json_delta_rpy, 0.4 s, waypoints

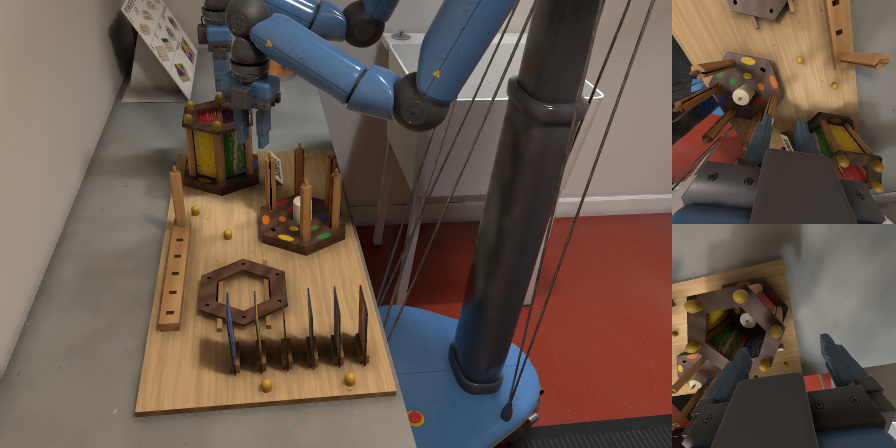R 521 -254 216, 0 0 -100, 0 -100 0, 94. L 459 23 205, 0 -1 -100, 87 -50 0, 32. Base. Camera 458 1041 726, -13 -81 -58, -99 13 4

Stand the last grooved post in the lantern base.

{"right": {"position": {"x": 0.8, "y": 0.3, "z": -0.6}}, "left": {"position": {"x": 147.9, "y": 28.6, "z": -23.8}, "rotation": {"roll": 0.2, "pitch": -0.2, "yaw": 0.0}}, "base": {"forward": 0.0, "left": 0.1, "turn_left": 0.0}}
